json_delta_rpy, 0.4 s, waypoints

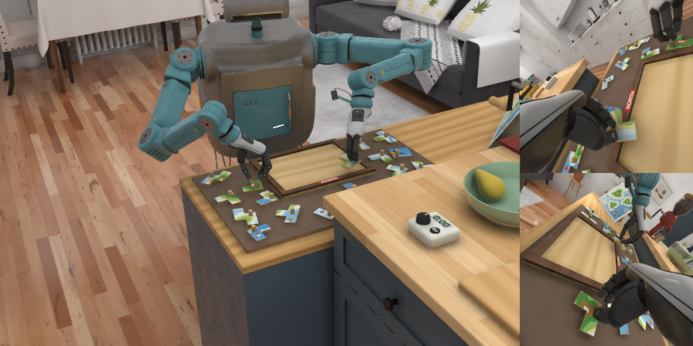R 538 -106 60, 0 0 -100, 17 98 0, 18, tips 16 30 124, 24 64 125, 6 63 125. L 551 191 81, 0 1 -100, -92 40 0, 5, tips 16 -36 124, 24 -56 125, 7 -56 125. Base. Camera 2191 -370 968, -87 15 -48, 20 98 -6

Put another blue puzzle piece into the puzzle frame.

{"right": {"position": {"x": 0.0, "y": 0.0, "z": 0.2}, "rotation": {"roll": -0.1, "pitch": 0.0, "yaw": 0.0}, "thumb": {"thumb_x": -0.1, "thumb_y": 0.0, "thumb_z": 0.0}, "index": {"index_x": -0.7, "index_y": -0.4, "index_z": 0.2}, "middle": {"middle_x": 0.0, "middle_y": -0.1, "middle_z": 0.0}}, "left": {"position": {"x": -17.8, "y": 26.6, "z": -15.6}, "rotation": {"roll": -0.1, "pitch": -0.1, "yaw": -16.9}, "grip": 0.00, "thumb": {"thumb_x": -1.0, "thumb_y": -4.0, "thumb_z": -1.0}, "index": {"index_x": -0.4, "index_y": 0.8, "index_z": -0.1}, "middle": {"middle_x": -0.3, "middle_y": 2.4, "middle_z": -1.0}}}
